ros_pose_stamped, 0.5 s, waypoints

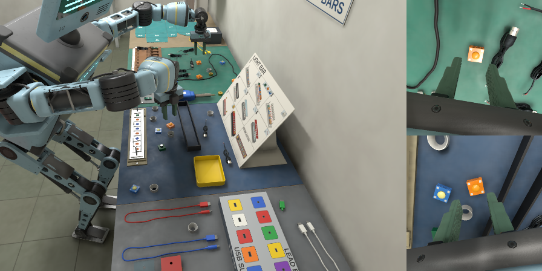R 469 45 69, 0 -1 -100, 68 74 -1, 36. L 516 663 72, 0 0 -100, -95 -31 0, 36. Base. Camera 691 -859 770, -6 75 -66, 99 12 4
right_pose: {position: {x: 0.4693, y: 0.0447, z: 0.0691}, orientation: {x: -0.364, y: -0.931, z: 0.006, w: 0.000}}
right_gripper: {position: 0.0357}
left_pose: {position: {x: 0.5156, y: 0.6627, z: 0.0721}, orientation: {x: -0.810, y: 0.586, z: -0.002, w: 0.001}}
left_gripper: {position: 0.0357}
base: {forward: 0.0000, left: 0.0000, turn_left: 0.000}

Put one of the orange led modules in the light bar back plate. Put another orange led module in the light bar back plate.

right_pose: {position: {x: 0.4694, y: 0.0485, z: 0.0202}, orientation: {x: -0.360, y: -0.933, z: 0.002, w: 0.000}}
left_pose: {position: {x: 0.5126, y: 0.6646, z: 0.0177}, orientation: {x: -0.831, y: 0.557, z: 0.000, w: -0.002}}
base: {forward: 0.0000, left: -0.0001, turn_left: 0.000}
